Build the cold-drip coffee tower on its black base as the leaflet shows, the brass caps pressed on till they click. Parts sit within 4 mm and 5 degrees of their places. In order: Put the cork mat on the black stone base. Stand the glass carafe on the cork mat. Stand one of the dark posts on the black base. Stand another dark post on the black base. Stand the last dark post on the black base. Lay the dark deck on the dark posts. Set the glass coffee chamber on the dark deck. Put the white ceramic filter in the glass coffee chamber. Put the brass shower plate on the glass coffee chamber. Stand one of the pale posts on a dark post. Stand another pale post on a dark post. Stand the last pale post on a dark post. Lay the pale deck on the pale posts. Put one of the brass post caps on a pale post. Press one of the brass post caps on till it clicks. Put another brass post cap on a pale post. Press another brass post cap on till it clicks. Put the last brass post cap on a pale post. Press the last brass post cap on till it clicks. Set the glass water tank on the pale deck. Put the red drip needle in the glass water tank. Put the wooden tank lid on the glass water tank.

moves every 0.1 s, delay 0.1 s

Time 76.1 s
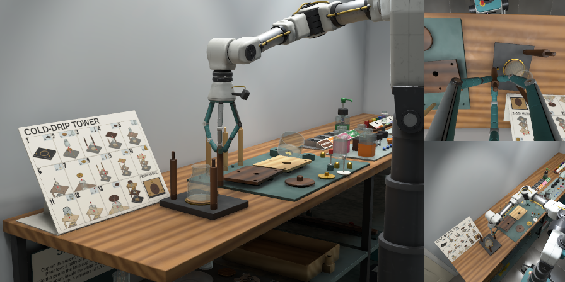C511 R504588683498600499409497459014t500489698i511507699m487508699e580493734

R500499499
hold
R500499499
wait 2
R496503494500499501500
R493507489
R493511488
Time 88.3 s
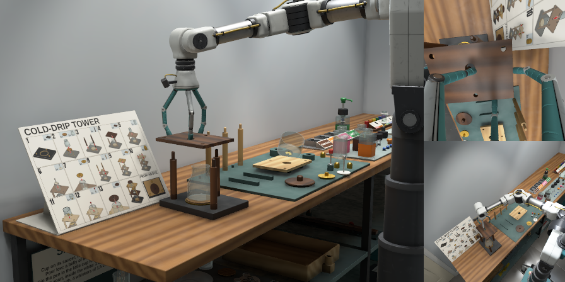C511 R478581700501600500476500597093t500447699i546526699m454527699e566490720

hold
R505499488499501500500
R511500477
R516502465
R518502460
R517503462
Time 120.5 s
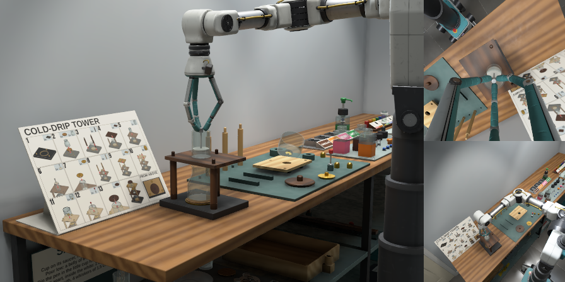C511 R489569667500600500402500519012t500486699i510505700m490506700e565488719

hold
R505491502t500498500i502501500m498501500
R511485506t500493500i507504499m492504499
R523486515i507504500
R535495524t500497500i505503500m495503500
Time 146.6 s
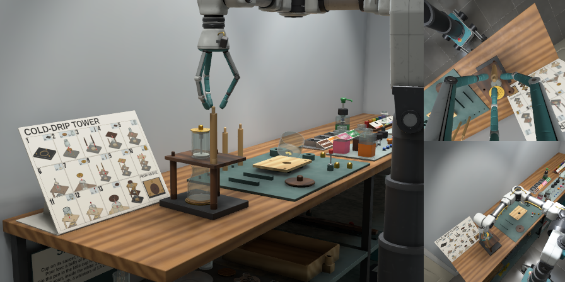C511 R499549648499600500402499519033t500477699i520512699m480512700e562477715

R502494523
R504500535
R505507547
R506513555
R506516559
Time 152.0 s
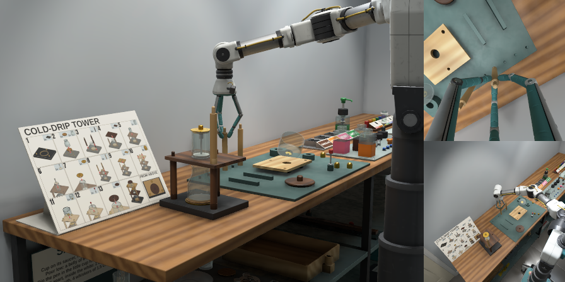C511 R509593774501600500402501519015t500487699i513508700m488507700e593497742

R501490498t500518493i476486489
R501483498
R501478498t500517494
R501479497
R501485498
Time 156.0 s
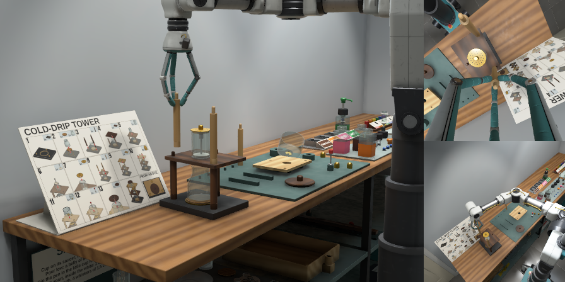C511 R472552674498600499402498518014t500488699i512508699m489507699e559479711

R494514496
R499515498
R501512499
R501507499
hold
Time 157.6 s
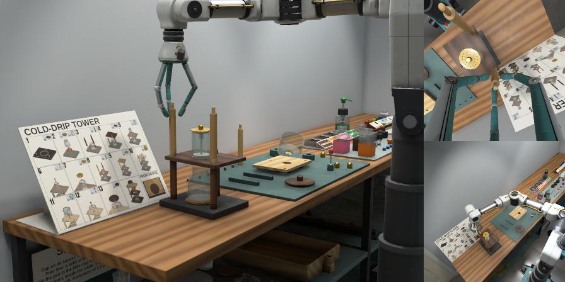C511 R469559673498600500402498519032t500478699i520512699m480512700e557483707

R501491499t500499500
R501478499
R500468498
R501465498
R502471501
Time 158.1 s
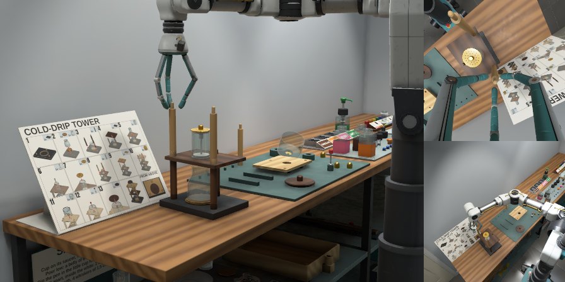C511 R469551673497600500402497519034t500477699i520512699m480512700e557481708

R505480507
R510491519
R516498532e515496525
R521505544500500499500
R524510551
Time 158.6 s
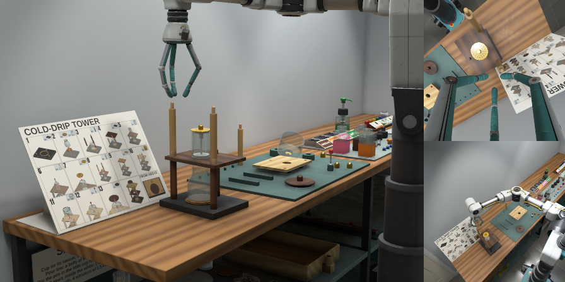C511 R473546681498600500402497519034t500477699i520512699m480512700e560477713

R527515554
R527517556
R527517556e531509533
R527517556e530506530
R526516555
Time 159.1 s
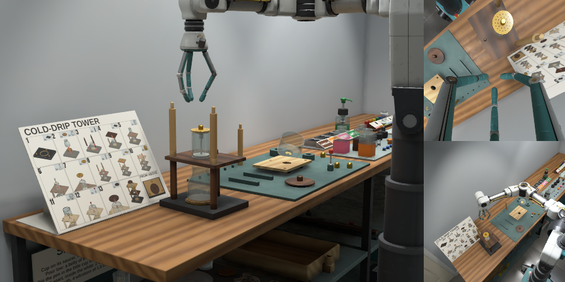C511 R485553707498600500402498519034t500477699i520512699m480512700e574480729

R526517555
R526516556
R527517556500500499500
R527517555e526506517
R527516555
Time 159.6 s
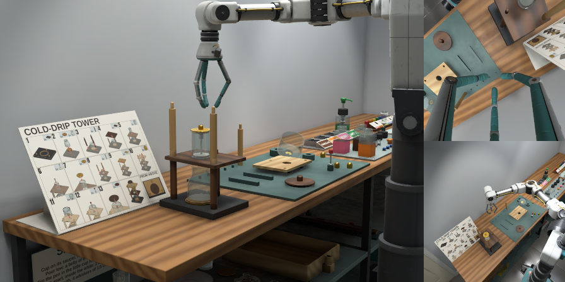C511 R496561733499600500402499519034t500477699i520512699m480512700e588484741

R526516555
R527517556
R526517556
R526516556e517506508
R527516555e512505507
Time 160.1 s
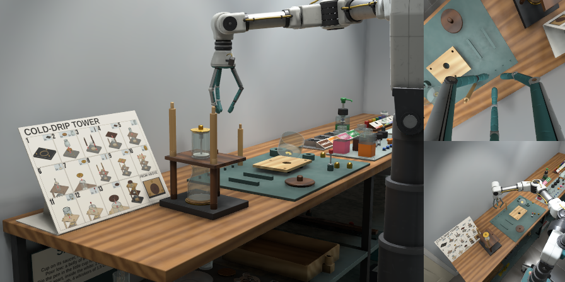C511 R508569759499600499402499519034t500477699i520512699m480512700e599487747

R527516555501500499500e509504504
R527516555
R526516555
R524514549
R520511540
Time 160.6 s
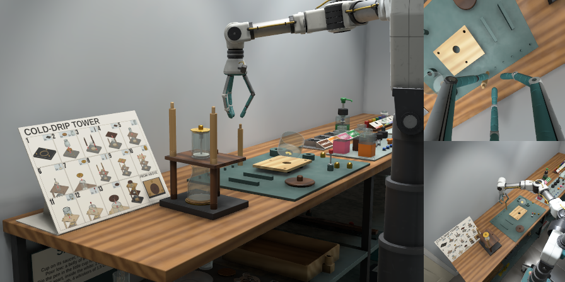C511 R520577784500600500402500519034t500477699i520512699m480512700e605489749

R513506526
R507503512
R503500503
hold
hold
hold
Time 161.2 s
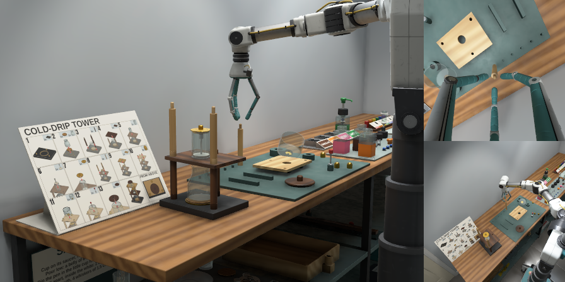C511 R524580794500600500402500519034t500477699i520512699m480512700e605491749

R501507498
R500516497500499500500
R500524497
R500525498
R501524498
R502520498
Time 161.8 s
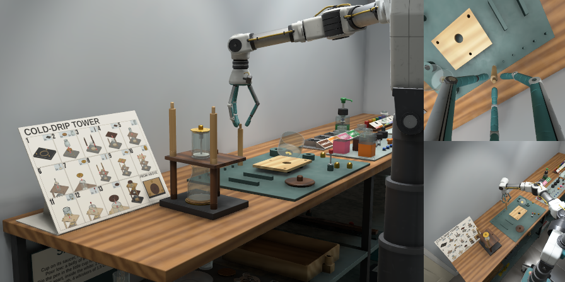C511 R524588794500600500402500518034t500477699i520512699m480512700e602495748

R501513498
hold
hold
hold
R502498498
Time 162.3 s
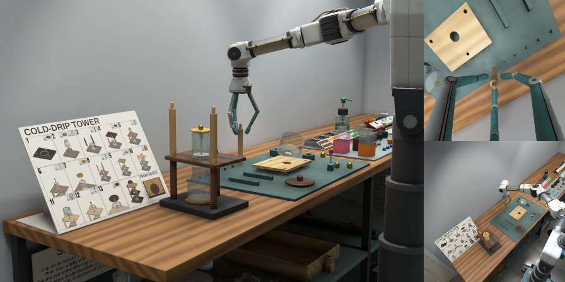C511 R524594794500600500402500518034t500477699i520512699m480512700e601498746

hold
Rt500504500i496498500m504497500
hold
Rt500504500i496498500m504497500
Rt500504500i496498500m504497500
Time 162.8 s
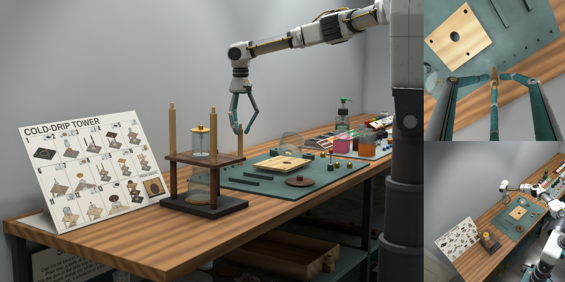C511 R524594794500600500402500518026t500481699i517510699m483510700e601498746

Rt500504500i496498500m504498500
Rt500504500i496498500m505498500
Rt500504500i496498500m505498500
Rt500501499i499499499m502499499
Rt500507497i490494496m510494495
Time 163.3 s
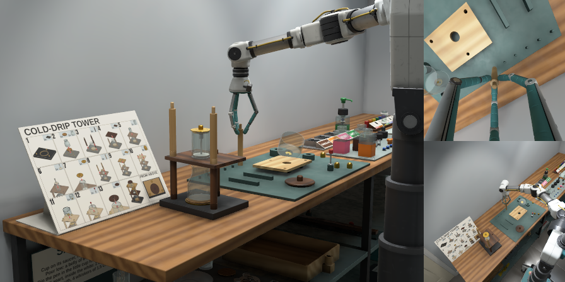C511 R524593794500600500402500518017t500485700i513508700m487508700e601498746

Rt500514494i481489491m519489491
Rt500519493i476486489m524486489
hold
R501494498t500517494i476487490e495496498
R501486498
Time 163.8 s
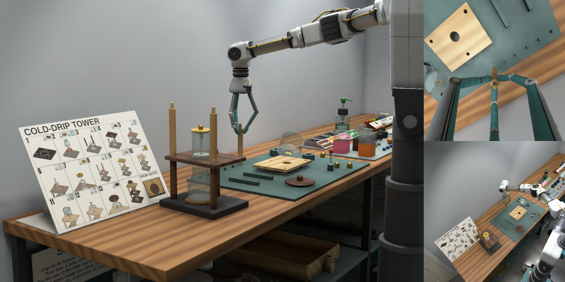C511 R524594794500600500402500518014t500487698i512507699m489507699e601498746

R501479498
R501477497
R501482497
R501489498
hold
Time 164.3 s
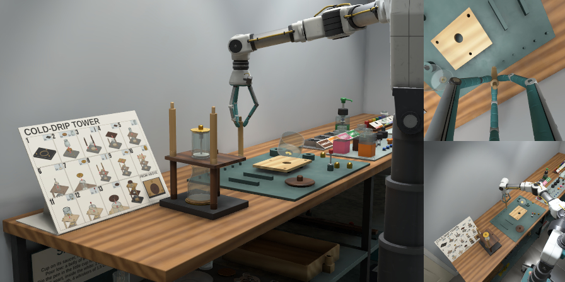C511 R524586794500600500402500518014t500487698i512507699m489507699e603494748

hold
hold
R499494485
R497489470
R494483454
R493480444e514492506
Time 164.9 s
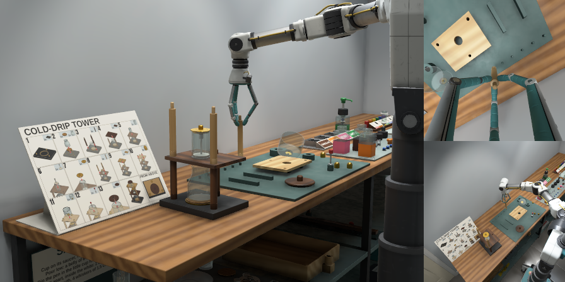C511 R523585790500600500402500518014t500487698i512507699m489507699e605493749

R491479439e509492504
R490479437e505492502
R490479437e500492501
R491480437499500500500
R491480437
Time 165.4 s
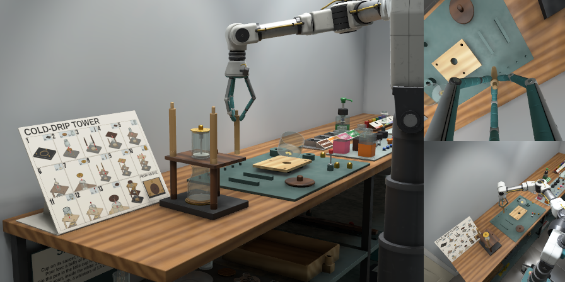C511 R519576764500600501402500518014t500487698i512507699m489507699e610489751

R491479437i476488490
R490479437
R490479437e487492495
R490479437499500501500
R491479437
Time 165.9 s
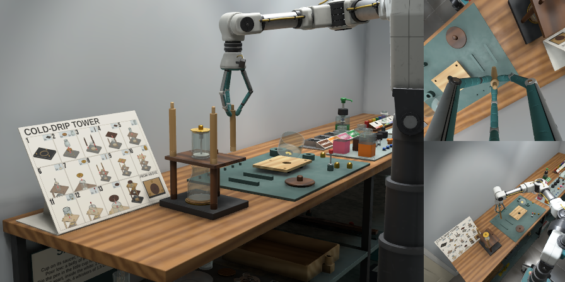C511 R514568736500600500402500518014t500487698i512507699m488507699e605487750

R491479437
R491479437
R491479437e473492486
R491480438e472492484
R491479438e472491483
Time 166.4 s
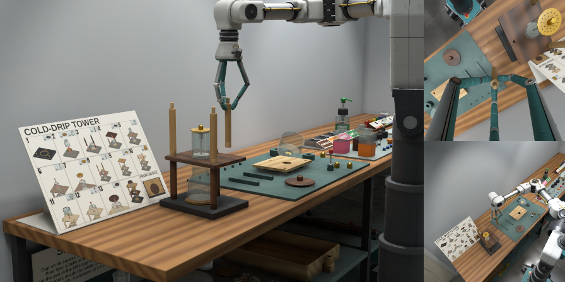C511 R510559708499600500402499518014t500487698i512507699m488507699e595484745

R491481440e471492481
R492484448
R494488458
R497493474
Rt500516495i475488489m524487489
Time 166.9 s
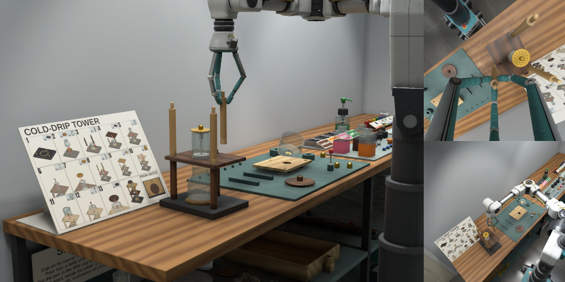C511 R506551684499600500402499518014t500487698i512507699m488507699e582480737

hold
hold
hold
hold
hold
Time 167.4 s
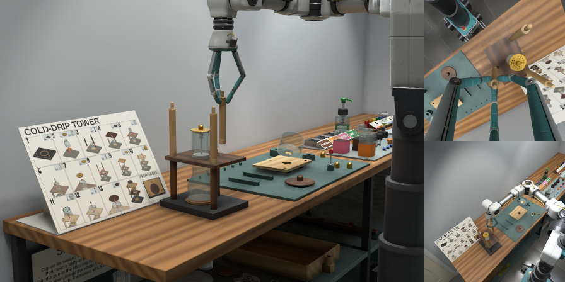C511 R506551681499600499402499518014t500487698i512507699m488507699e581480736

R500499499
hold
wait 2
R493503496
R487507494
R486511494
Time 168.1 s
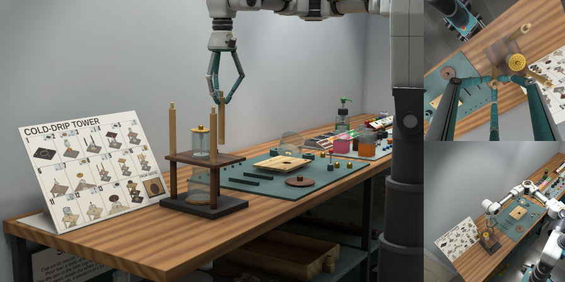C511 R504552681499600499402499518014t500487698i512508699m488507699e580480735

R491513495501500500500
R497514497
R500514498
R501509499500500500500i476487489m525488489
R500504499
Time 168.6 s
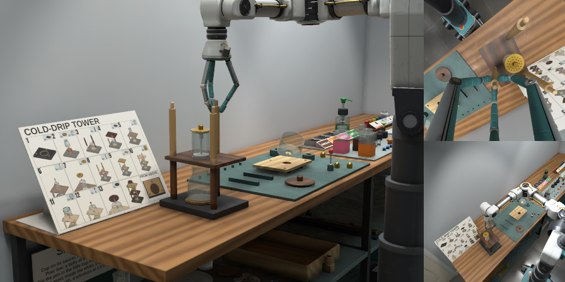C511 R501558680499600500402499518014t500487698i512507699m488507699e577483732

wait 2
Rt500511496i481490492m519491492
Rt500504499i493497498m506497498
Rt500499500i501500500m499500500
Rt500499500i501501500m499501500
Rt500498500i501501500m499501500
R501500498t500498500i501501500m499501500
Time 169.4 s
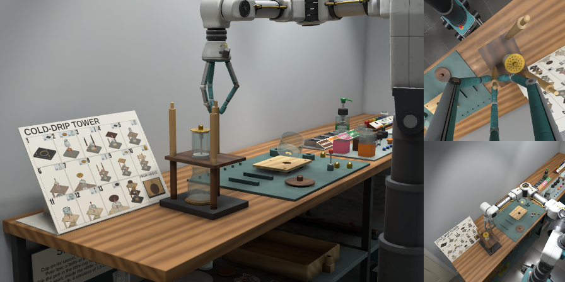C511 R501559680499600500402499518018t500485698i514508699m487508699e577484732

Rt500494500i505503500m495503500
Rt500494500i505503500m494503500
Rt500495501i504502500
hold
R501497499i501500500
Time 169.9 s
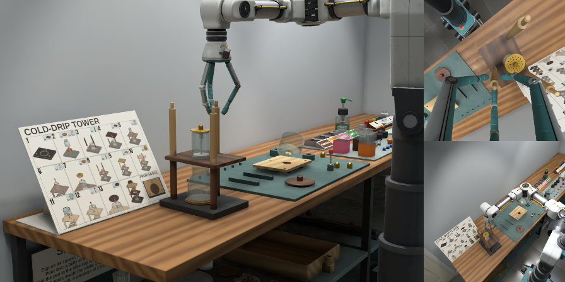C511 R501559680499600500402499518032t500478699i519512699m481511699e577484732

R501487499t500499500
R501477498
R500470498
R500472498
R500481498
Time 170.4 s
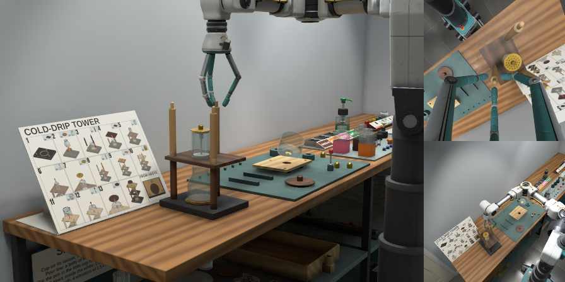C511 R501551680499600500402499518033t500477699i520512699m480511699e577481733

hold
hold
hold
R507494510500498500500t500497500i503502500m497502500e509495509
R514491522500496500500t500491500i508505500m492505500e519494516
R519490533500495500500t500486500i512507500m488507500e527495522
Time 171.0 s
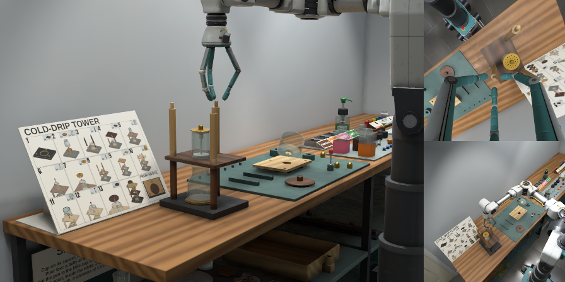C511 R501548681499600500402500518035t500476699i520512699m480512699e578479733

R521493535500495500500t500484500i514508500m485508500
R517495531500495500500t500484500i515508500m485508500
R514500525500496499500t500484500i515509500m485509500
R514508523501496499500t500485500i514508500m486508500
R516518526501495500500
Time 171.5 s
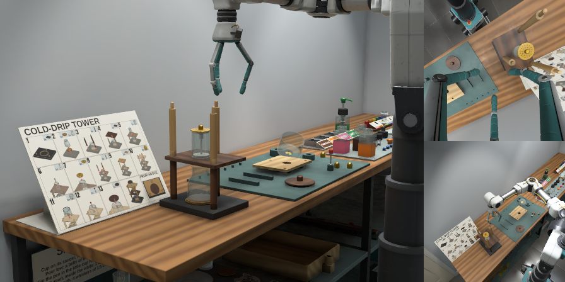C511 R509545696499600499401499510084t500451699i542524699m458524699e589478742

R519528533501494500500
R522535540500494500500e535516518
R524538543500493500500e536515517
R525539544500493500500e538515516
R525539544501492500500e535516513
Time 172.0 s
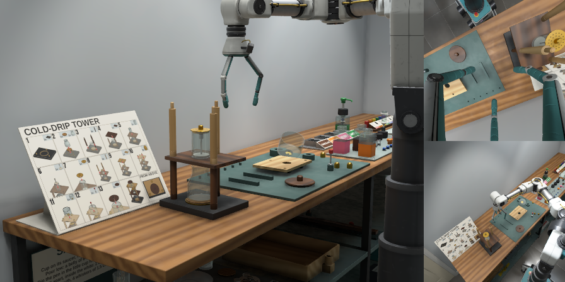C511 R517558711500600499400500502104t500442699i550529699m449529699e602483749

R525539544501493500500e533513511
R524539544500493500500e532514509
R525539544500493500500e532512508
R525539544500493500500
R525539544501493500500
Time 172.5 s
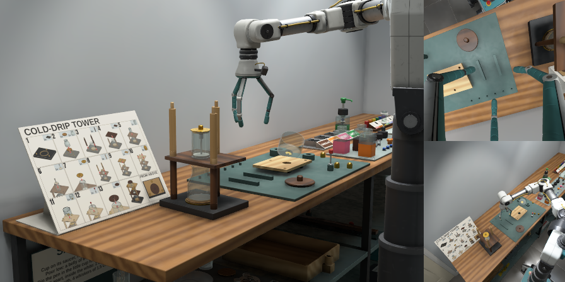C511 R528576732500600499401500490104t500442699i550529699m449529699e617489754

R525539544501493500500
R525539544501493500500
R524538544501493500500
R524539543501492500500
R524538543501493500500
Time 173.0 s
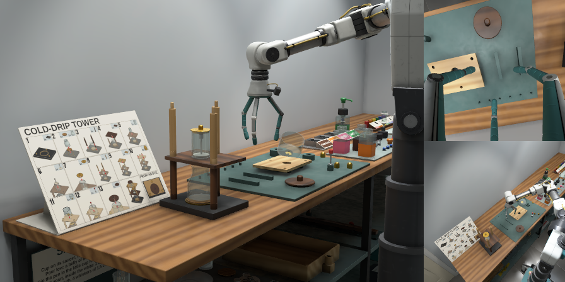C511 R539594753500600499402500479104t500442699i550529699m449529699e627495755

R524537542501493500500e508508500
R521531536500494501500
R516523528500495501500
R510513515
R504505506501499500500
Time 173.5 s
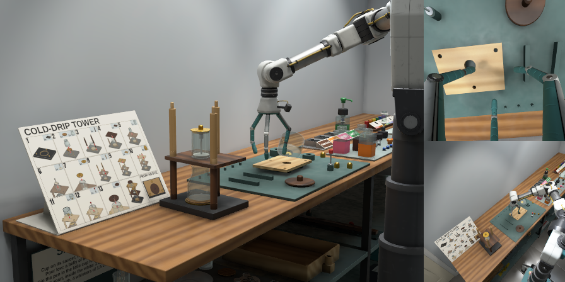C511 R549610770500600499405500469104t500442699i550529699m449529699e631498755

hold
R500498498
hold
R501500498
R500508498
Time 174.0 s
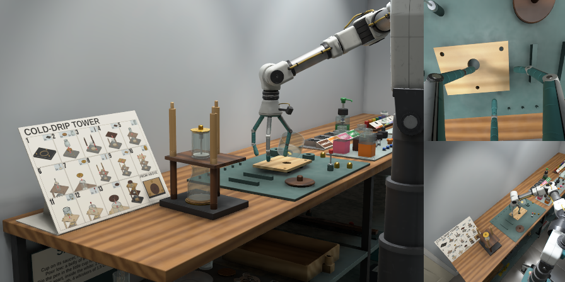C511 R550612772500600500405500468104t500442699i550529699m449529699e631499755

R499517498
R499521498
R500520498
R501513498
hold
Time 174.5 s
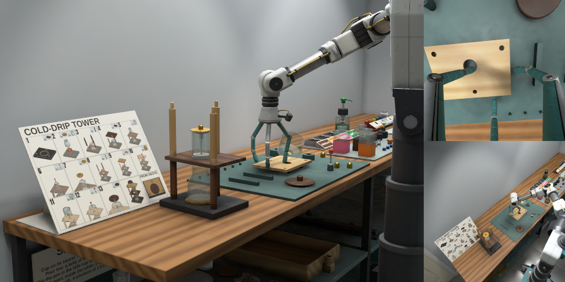C511 R549619772500600500405500468104t500442699i550529699m449529699e629502754

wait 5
R500498499
hold
hold
hold
Rt500503500i497498500m503499500
Rt500505500i495497500m505498500
Rt500505500m505497500
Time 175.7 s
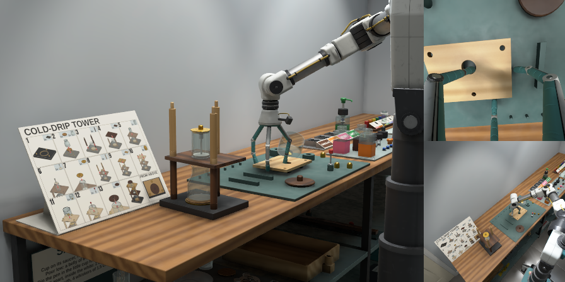C511 R549621772500600500405500468103t500442699i550529699m450529699e628503754

Rt500505500i495497500m504497500
Rt500505500i495497500m504497500
Rt500501500m504497500
Rt500509499i489493499m512493499
Rt500519498i477486497m524486497
R501497498t500528495i467481493m534481493
R501490498t500527496i467481493
R501482499i467480493m532480493
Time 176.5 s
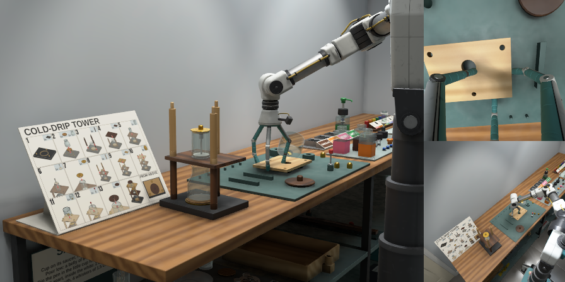C511 R549621772500600500405500468087t500450699i543525699m457526699e629503754

R500477499t500525497
R500478498i468479493
R500485498
hold
hold
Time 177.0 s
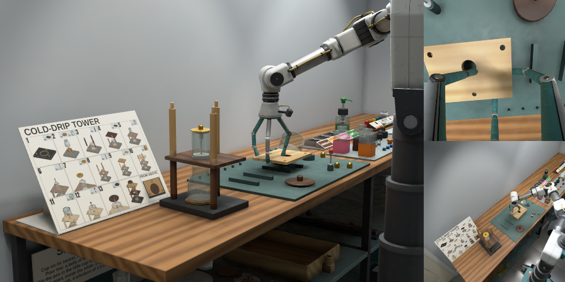C511 R549613772500600500405500468087t500450699i543526699m457526699e631500755

hold
R501484498
R500470497e504487503
R494459492501504500500
R487457485500509499500
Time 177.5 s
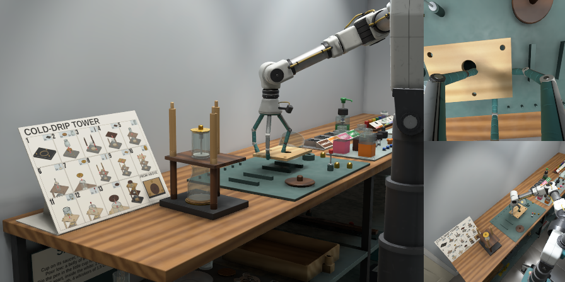C511 R549609772500600500405500468087t500450699i543526699m457526699e633498755

R478459476500515499500
R471462470500519499500
R468465467500521500500i468478493m531479493
R467466465500522500500
R468466466500522500500e473493496
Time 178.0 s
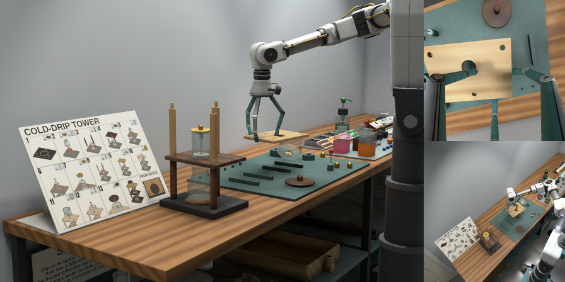C511 R540592762500600500400500490087t500450699i543526699m457526699e628494755

R468466465500522500500e471492495
R468466465500521500500e472490495
R468466466500522499500
R468466466500522499500
R467466466500522500500
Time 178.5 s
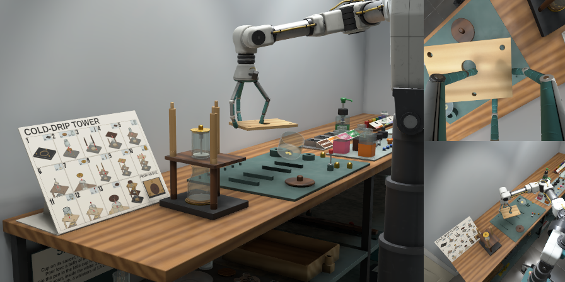C511 R525578748500600500403500524087t500450699i543525699m457526699e616490753

R468466466500522500500
R469467466500522500500
R468466466500521500500
R468467466500521500500e466487484
R467466465500522500500e466486482
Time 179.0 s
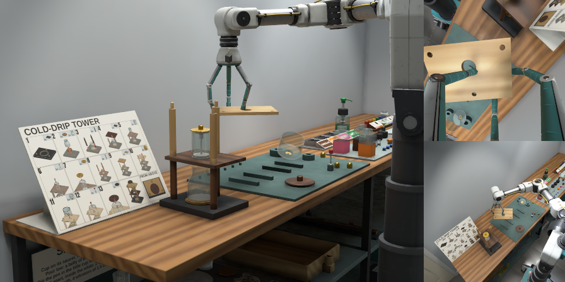C511 R510563733500600500417500555087t500450699i543525699m457526699e601486748

R467466465500522500500e465484480
R468469465500522499500m530478493
R468471466500522500500
R468476466500522500500
R469482466500521500500
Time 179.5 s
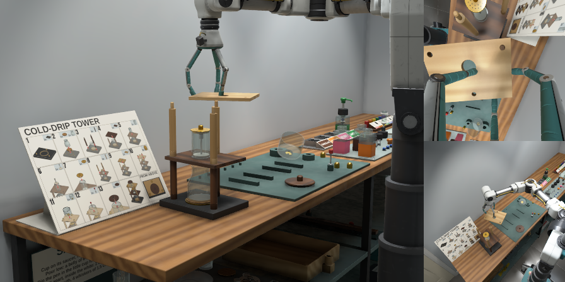C511 R495550718500600500440500580087t500450699i543525699m457525699e584479739

R469488466500521500500
R470492468501520500500
R475495472501517500500
R481497478500513501500e482497480
R490498487500508501500i469478493
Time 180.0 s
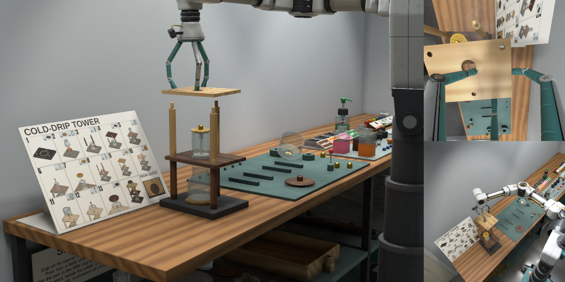C511 R481545704501600500469500595087t500450699i542525699m457525699e570477726

hold
hold
R501498499
hold
hold
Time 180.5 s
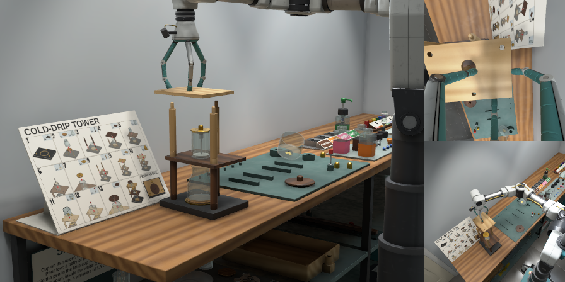C511 R478545702500600500475500597087t500450699i543525699m457525699e568476723

hold
hold
R501499498
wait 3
R506499487499500500500i470477493
R511499476
R516500465
R518501460
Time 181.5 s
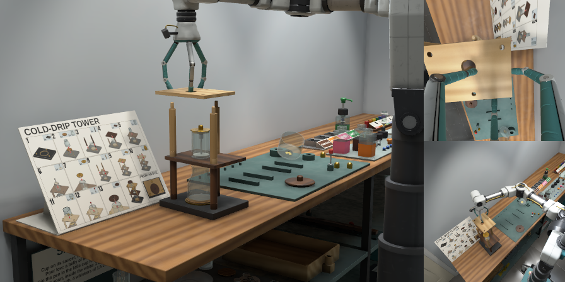C511 R479545698500600500475500597087t500449699i543524699m457525699e568477724

R517502462499500499500
R514502469
R509501481
hold
hold
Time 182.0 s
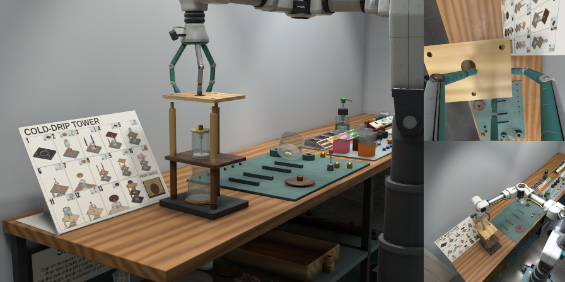C511 R486546684500600499475501597087t500449699i543524699m457525699e569478724

R501498498
hold
R501499498
R501503499
R501508499500501501500
R501512499
R501512499e502504502
